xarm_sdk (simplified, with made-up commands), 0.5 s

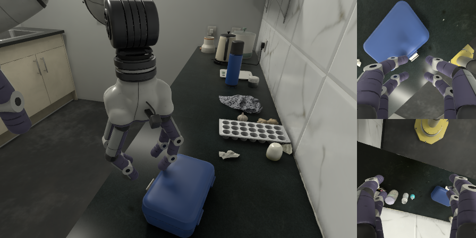R 675 0 350, 0 0 -100, -40 92 0, 202, tips 29 -117 235, 29 116 235, -29 116 235, -29 -116 235. L 710 344 103, 2 0 -100, -72 -69 -1, 52, tips 29 40 234, 29 -38 234, -29 -38 234, -29 39 234. Camera 918 -35 493, -26 82 -52, 95 31 3
right.set_servo_cartesian([675.0, 0.3, 350.2, -180.0, 0.0, -156.4])
right.set_gripper_position(850)
right.move_thumb(29.5, -116.6, 234.7)
right.move_index(29.5, 116.4, 234.7)
right.move_middle(-29.5, 116.4, 234.7)
right.move_ring(-29.5, -116.3, 234.7)
left.set_servo_cartesian([709.7, 344.0, 103.0, -179.2, -0.9, -46.4])
left.set_gripper_position(221)
left.move_thumb(29.5, 39.8, 234.4)
left.move_index(29.5, -38.3, 233.7)
left.move_middle(-29.5, -38.4, 233.7)
left.move_ring(-29.5, 38.6, 233.8)

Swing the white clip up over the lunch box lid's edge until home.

right.set_servo_cartesian([675.0, 0.1, 350.0, -180.0, 0.0, -156.4])
left.set_servo_cartesian([688.5, 346.1, 93.1, -180.1, -0.2, -9.0])
left.set_gripper_position(240)
left.move_thumb(29.5, 41.7, 234.9)
left.move_index(29.5, -41.4, 234.3)
left.move_middle(-29.5, -41.5, 234.3)
left.move_ring(-29.5, 42.0, 234.5)
